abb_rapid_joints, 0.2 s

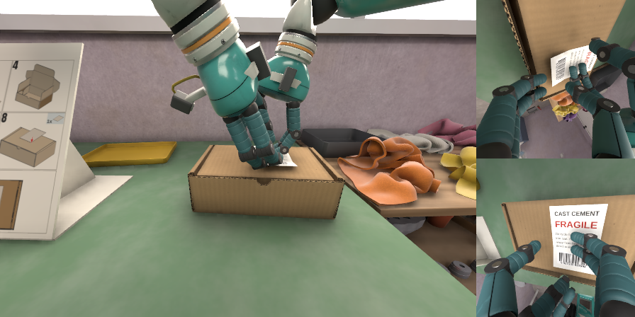R joints 96 47 -74 88 -81 71 -26, 525 -40 948, 3 31 -95, -7 -95 -31, 45, tips 0 -31 145, 12 30 147, -12 31 147. L joints 118 48 -103 118 -114 37 98, 457 -47 965, 36 -47 -81, 88 -12 46, 28, tips 0 23 146, 12 -22 147, -12 -21 147. Torso joints 462. Base. Head 0 22. Camera 199 0 1048, 93 0 -37, 0 -100 0
T_ROB_R: MoveAbsJ [95.7,47.4,-73.6,88.0,-81.3,71.4,-25.9], vmax, fine, tool0;
T_ROB_R: g_MoveTo 45.0;
T_ROB_R: Set_thumb [0.0,-31.3,145.2];
T_ROB_R: Set_index [11.5,30.4,146.8];
T_ROB_R: Set_middle [-11.5,31.3,146.9];
T_ROB_L: MoveAbsJ [118.2,48.2,-102.9,118.0,-114.4,37.2,97.8], vmax, fine, tool0;
T_ROB_L: g_MoveTo 27.8;
T_ROB_L: Set_thumb [0.0,23.4,145.6];
T_ROB_L: Set_index [11.5,-21.5,146.9];
T_ROB_L: Set_middle [-11.5,-21.4,146.8];
Set_torso [462.4];
Set_base [0.0,0.0,0.0];
Set_head [0.0,21.8];

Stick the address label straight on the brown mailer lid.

T_ROB_R: MoveAbsJ [95.0,48.4,-72.6,88.8,-79.6,71.3,-26.4], vmax, fine, tool0;
T_ROB_R: g_MoveTo 54.8;
T_ROB_R: Set_thumb [0.0,-31.4,145.1];
T_ROB_R: Set_index [11.5,46.4,149.2];
T_ROB_R: Set_middle [-11.5,34.5,148.8];
T_ROB_L: MoveAbsJ [123.4,51.8,-103.0,121.8,-109.3,43.4,96.7], vmax, fine, tool0;
T_ROB_L: g_MoveTo 40.0;
T_ROB_L: Set_thumb [0.0,29.0,145.4];
T_ROB_L: Set_index [11.5,-27.6,146.8];
T_ROB_L: Set_middle [-11.5,-27.4,146.8];
Set_base [0.0,0.1,0.0];
Set_head [0.1,21.8];
